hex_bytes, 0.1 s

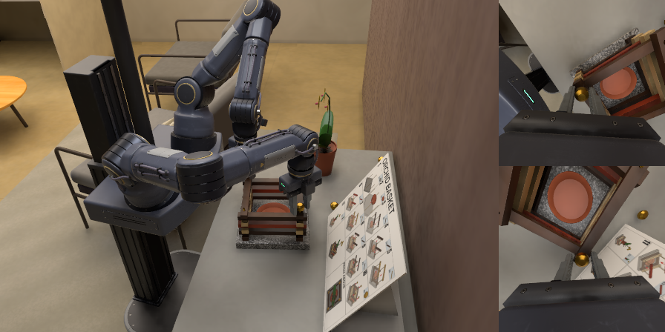R 96 791 868, 0 100 0, 86 0 51, 34. L -51 791 1041, 0 100 0, 73 1 -68, 26. Base. Camera 937, -4 59 81, 100 6 0

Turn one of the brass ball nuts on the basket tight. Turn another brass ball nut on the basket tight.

80080080080080A912FEF7FF7F48008247F7938FFF800800800
